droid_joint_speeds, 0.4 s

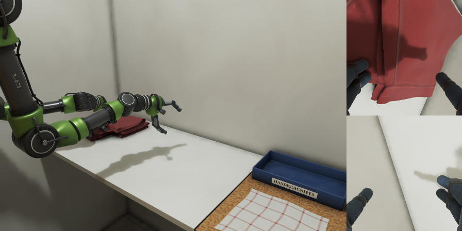R joints 1 1 98 131 21 48, 672 -288 162, 67 -20 -71, -68 21 -70, 100, tips 0 -59 146, 12 58 146, -12 58 147. L joints -25 5 87 -65 -45 -109, 633 100 86, 54 17 -83, 79 24 56, 103, tips 0 59 146, 12 -63 146, -12 -60 146. Torso joints 687. Base. Camera -179 -1003 588, 73 60 -34, 63 -77 -1

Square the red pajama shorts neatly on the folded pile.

[0.00, 0.00, 0.00, 0.00, 0.00, 0.00, 0.21, 0.000, 0.000, 0.000, 0.000, 0.000, 0.000, 0.000, 0.000, 0.000, 0.01, -0.02, 0.11, 0.09, -0.04, -0.13, 0.20, 0.000, 0.000, 0.000, 0.000, 0.016, 0.004, 0.000, 0.006, 0.002, 0.000, 0.000, 0.000, 0.000]
